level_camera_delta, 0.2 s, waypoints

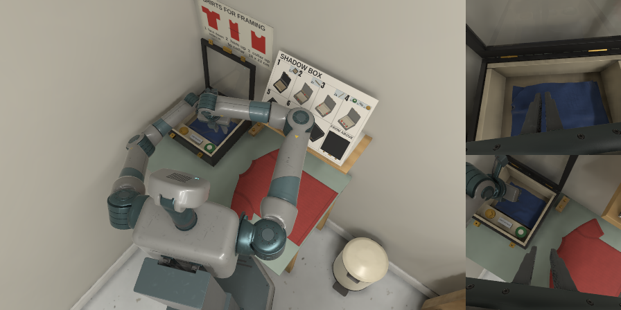R -160 1233 834, 7 98 21, 96 -1 -28, 30. L -241 1495 1123, 25 89 38, 83 1 -56, 9. Base. Camera 1565, -8 87 49, 100 9 0

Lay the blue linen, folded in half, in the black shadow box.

R500500500 L468506526506499496501 B500500500
